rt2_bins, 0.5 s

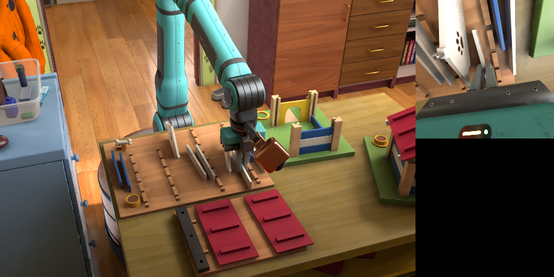R 636 -53 32, 0 0 -100, 22 98 0, 7. Camera 1525 -630 839, -73 39 -56, 47 88 -1

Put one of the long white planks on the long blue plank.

0 128 129 150 128 128 128 255
